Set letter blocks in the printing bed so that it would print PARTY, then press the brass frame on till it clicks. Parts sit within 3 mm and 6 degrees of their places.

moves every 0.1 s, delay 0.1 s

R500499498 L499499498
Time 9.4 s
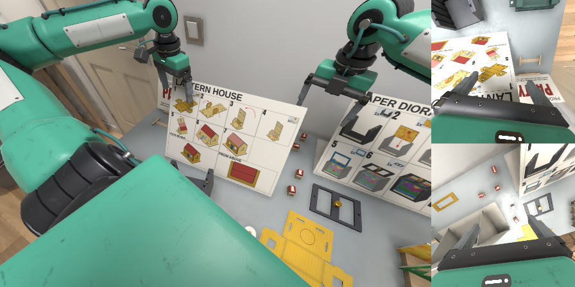C550 R572573340500600500575500433110e619533260 L467579370500600500425500566110e380536339 E541550

R500498498 L500498498
R500495499e499496501 L500495498e501495501
R500490499e499492502 L499490499e501491501
R500486498e499487501 L499485499e500487501
R500482498e499484501 L500482498e501483501
R500478498e499481501 L500478498e501479501
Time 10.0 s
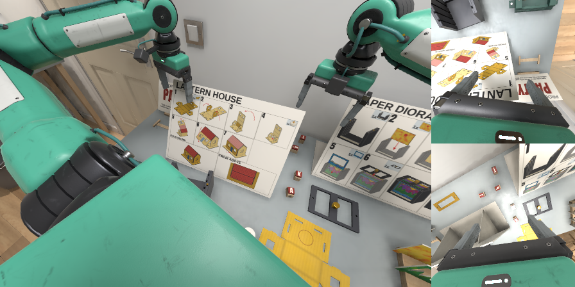C550 R572573340500600500575500433110e619533260 L467579370500600500425500566110e380536339 E541550

R500474498e498478502 L499474498e501476500
R500474498e498478501 L499474498e501476500
R500477499e498480502 L500477498e501479501
R500479499e499481502 L500479498e501480501
R500479499e499480501 L499479498e501480501
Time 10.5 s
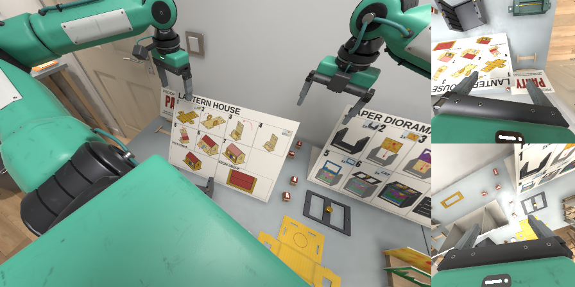C550 R572571340500600500575500433110e618532260 L467577370500600500425500566110e380534339 E541550

R500478498e499480501 L499478498e501479501
R500478498e499480501 L500478498e501478501
R500479498e499480501 L500479498e501479501
R500480498e499481501 L499480498e501480501
R500479498e499481501 L499478498e501479501
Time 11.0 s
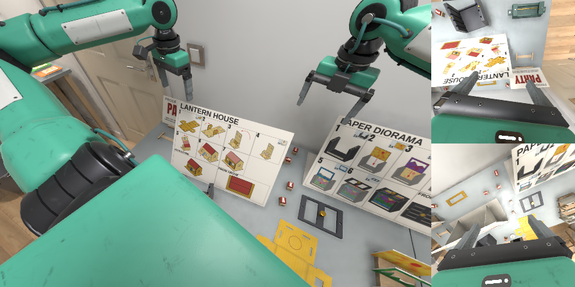C550 R572572340500600500575500433110e618532260 L467577370500600500425500566110e380535339 E541550

R500478498e499481501 L500478498e501479501
R500479498e499481501 L500479498e501480501
R500480498e499481502 L499480498e501480501
R500478499e499480502 L499478498e500478500
R500477498e499479502 L499477498e501477501
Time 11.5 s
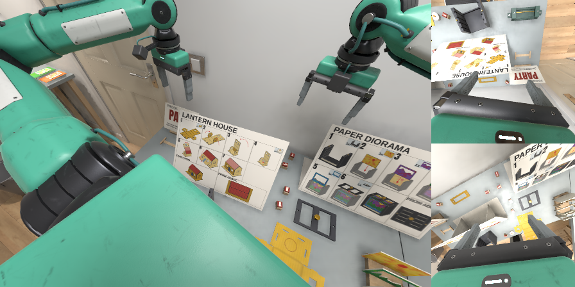C550 R571572340500600500575500433110e618532260 L467577370500600500425500566110e380535339 E541550

R500477498e499478501 L500477498e501477501
R500477498e499479501 L500477498e501478501
R501477498e499480501 L499477498e501478501
R500478498e499479502 L499478498e501478501
R500478498e499479502 L500478498e501477501
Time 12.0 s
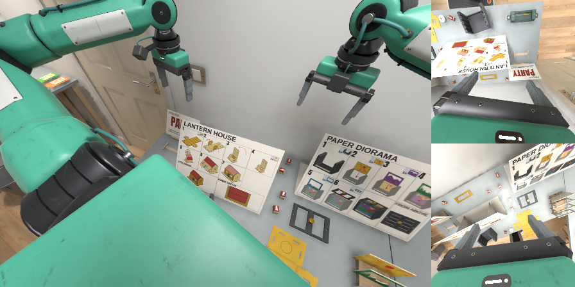C550 R572572340500600500575500433110e618532260 L467577370500600500425500566110e380535339 E541550

R500476498e498478502 L500476498e501476501
R500477498e498479501 L499476498e501478501
R500479498e499481502 L499479498e501480501
R500479498e499480502 L499479498e501479501
R500479499e499479502 L500479498e501478501
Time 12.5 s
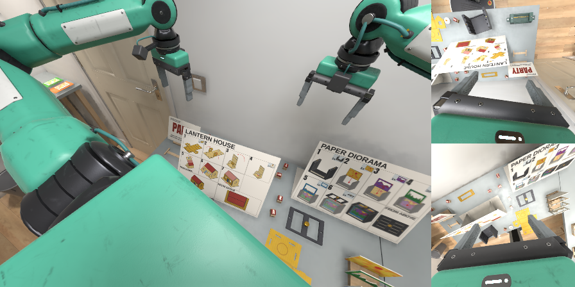C550 R571572340500600500575500433110e618532260 L467577370500600500425500566110e380535339 E541550

R500481498e499480501 L500481498e501480501
R500486498e500485501 L499485498e500484501
R500490498e499491502 L499490498e500489501
R500494498
L500498498
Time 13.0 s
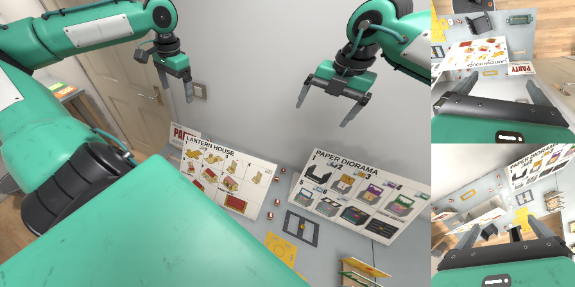C550 R571574340500600500575500433110e619533260 L467579370500600500425500566110e380536339 E541550

hold
hold
hold
R500499498 B500501501
B500507506
B500516513
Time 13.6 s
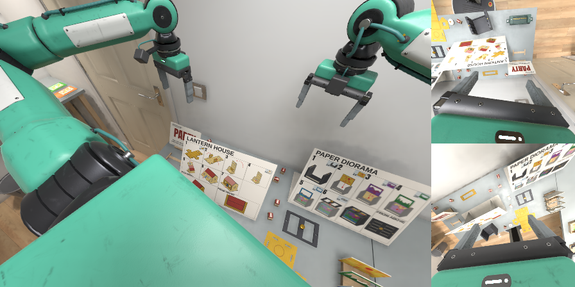C550 R571573340500600500575500433110e618533260 L467579370500600500425500566110e380536339 E541550

L496500500 B501526522
B501536530
B500544536
B500550542
B500555546
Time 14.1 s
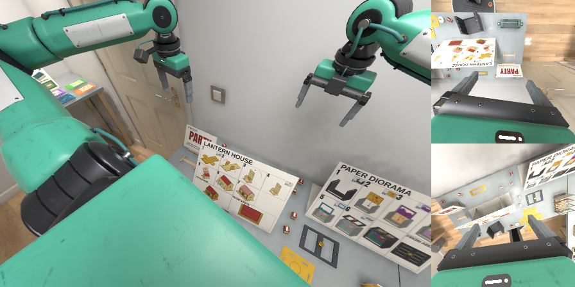C550 R571574340499600500575500433110e617533261 L467579370499600500425499566110e379536339 E541550

B500558549
B499559550
B499559550
B500557547
B500552543
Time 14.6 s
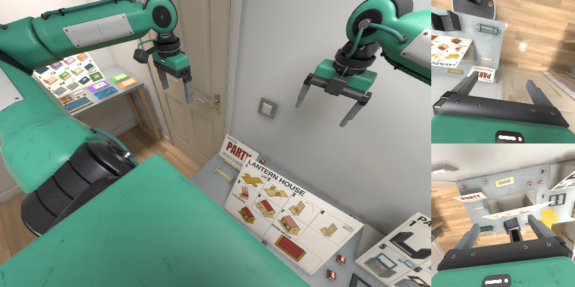C550 R571573340500600500575500433110e618533260 L467579370500600500425500566110e380536338 E541550

B500545539
B500538533
B500529525
B500520516
B501509508
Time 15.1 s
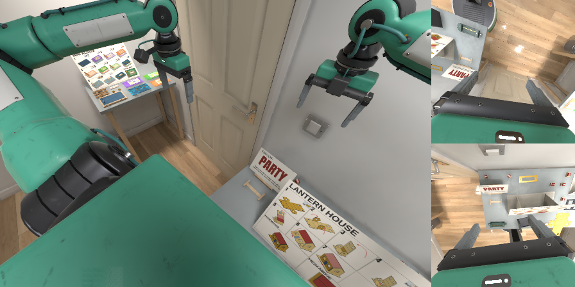C550 R572573339500600500575500433110e620533258 L468579369500600500425500566110e381535338 E541550

hold
hold
hold
hold
hold
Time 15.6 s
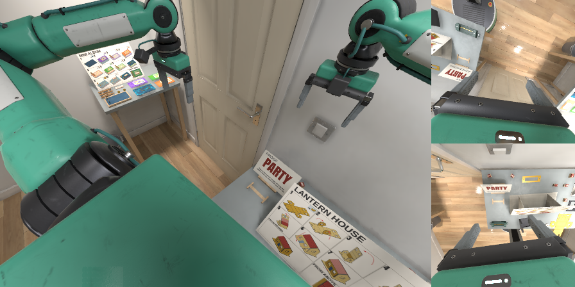C550 R572573340499600500575500433110e618533260 L467578370499600500425499566110e379535339 E541550

hold
hold
hold
hold
R500499498 E486503
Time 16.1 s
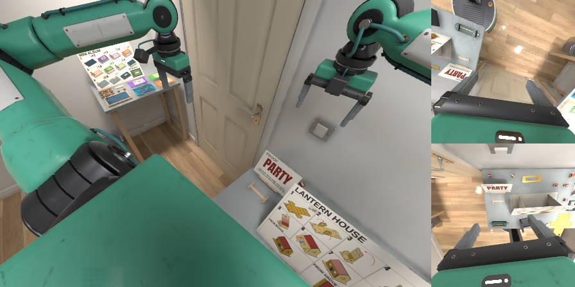C550 R572573340500600500575500433110e619533260 L467579370500600500425500566110e380535339 E541550

E459508
E425515
E396520
E381523
E385522
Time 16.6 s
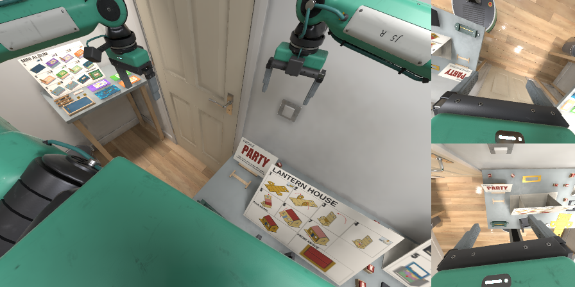C553 R542572355500600500589500454110e607532290 L433578359500600500411500546110e357535306 E527553

E407518
L500499498 E442511
hold
hold
hold
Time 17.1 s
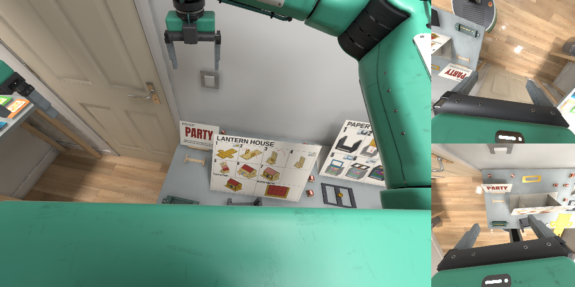C557 R483571363500600500600500498110e571530333 L384576319500600500400500502110e338533238 E501558

hold
hold
hold
R511507499500500500460 L501512499500500500460e501497501
R521515499500501500460 L502526500500500500460e499502500
R534525500500504501460 L504540501501499500460e498510502
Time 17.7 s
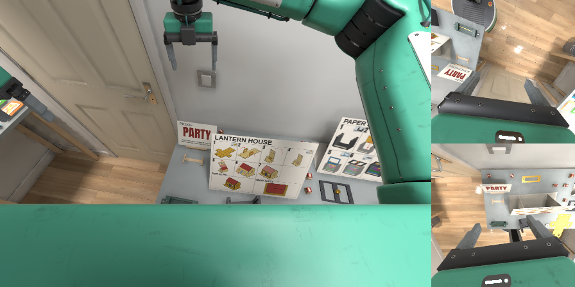C558 R485573363500600500600500499093e571531334 L383580318500600500400500501091e339532237 E500558

R542531501500506501460 L506550504501499500462e497518508
R547535501500510501500 L508557507501500500500e495536513
R547536500500514501500 L510559511501499500500
R547537500500518501500 L513557515502499500500e500586522
R547537501500520501500 L516555519502498500500e508586524
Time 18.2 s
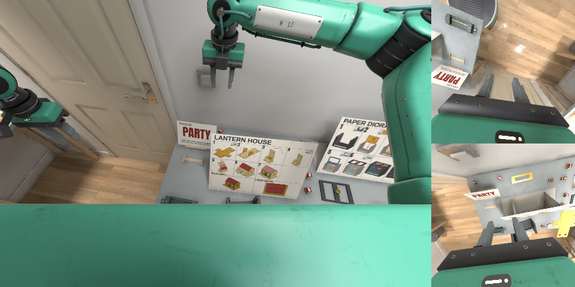C558 R506591364498600500598502481042e592540331 L387608322501600501400501499042e336548242 E500558

R547537500501521502500 L522549525503499500500e517583529
R549537500501522502500 L528544530502499500500
R549537501501522501500 L533536536502499500500
R548536502501521501500 L536528541502499500500
R547537501501521502500 L538519544503499500500
